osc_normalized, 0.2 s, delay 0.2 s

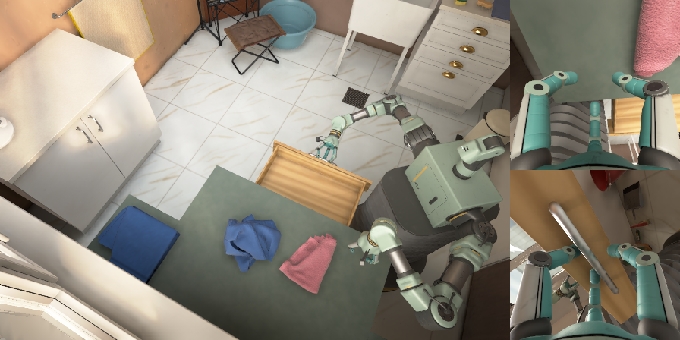R 361 -386 717, 60 72 -34, -78 42 -47, 44, tips 0 -30 147, 26 15 146, -26 15 146. L 404 155 908, 1 0 -100, 97 -26 1, 59, tips 0 37 147, 32 -18 147, -32 -19 146. Base. Camera 906 404 2183, -10 -48 -87, -98 21 0

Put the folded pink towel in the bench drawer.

[0.000, -0.003, 0.001, 0.000, 0.000, 0.000, 0.16, 0.000, 0.000, 0.000, 0.000, 0.000, 0.000, 0.000, 0.000, 0.000, 0.000, 0.000, 0.000, 0.000, 0.000, 0.000, 0.17, 0.000, 0.000, 0.000, 0.000, 0.000, 0.000, 0.000, 0.000, 0.000, 0.000, 0.000, 0.001]
